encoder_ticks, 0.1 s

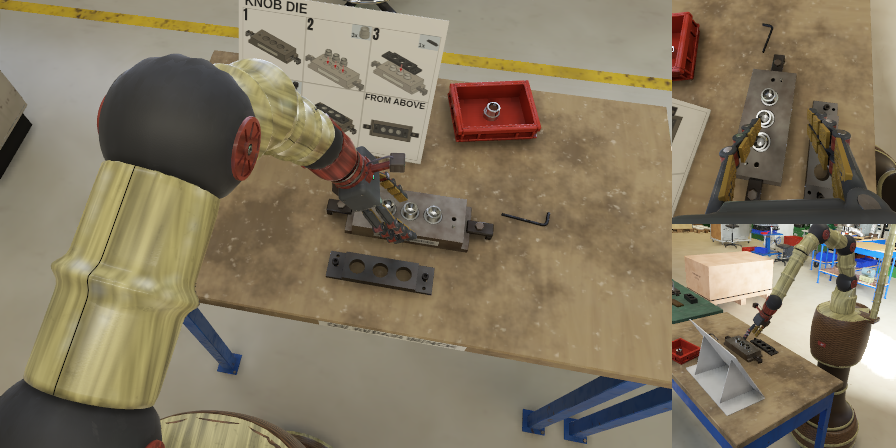R joints 9 16 46 86 -59 36 -56, 584 -232 100, 8 -52 -85, -99 -12 -2, 73. Torso joints 303. Base. Camera 89 -196 968, 47 8 -88, 13 -99 -2
2156,2235,2569,3025,1379,2455,1412,73,303,0,0,2048

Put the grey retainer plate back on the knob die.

2196,2232,2515,3084,1542,2401,1274,76,303,0,0,2048
